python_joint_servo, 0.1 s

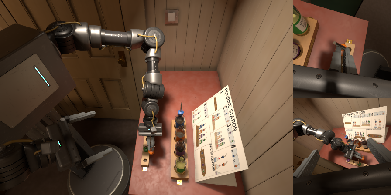R joints 76 30 -52 139 -64 -24 -42, 445 7 514, 37 84 -40, 81 -50 -31, 110. L joints 74 43 -114 105 -22 -13 -106, 501 165 138, 25 -53 -81, -90 -44 0, 7. Torso joints 919. Base. Camera 709 -110 944, -37 52 -77, 87 49 -8
right.servo_j([1.319, 0.530, -0.900, 2.421, -1.123, -0.416, -0.736])
right.gripper.move(0.110)
left.servo_j([1.293, 0.757, -1.995, 1.832, -0.376, -0.219, -1.854])
left.gripper.move(0.007)
torso.move(0.919)
base.move(0.000, 0.000, 0.000)

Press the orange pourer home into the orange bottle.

left.servo_j([1.298, 0.797, -1.965, 1.887, -0.389, -0.339, -1.713])
left.gripper.move(0.000)
